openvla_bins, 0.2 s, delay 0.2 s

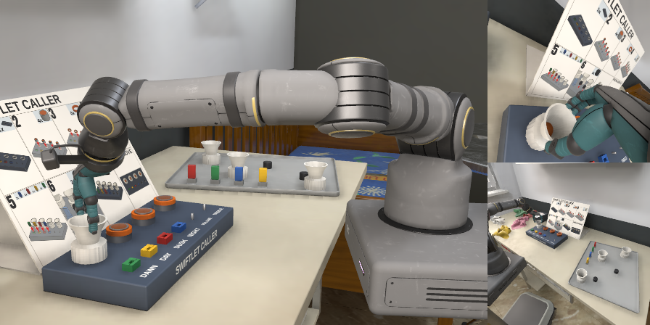R -240 88 829, -1 97 25, -46 -22 86, 51, tips 14 7 105, 20 70 106, 5 69 106. Base. Camera 395, 1 -97 -24

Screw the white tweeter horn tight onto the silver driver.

128 128 128 128 134 130 165 126 124 128 128 131 128 128 130 128 128 128 128
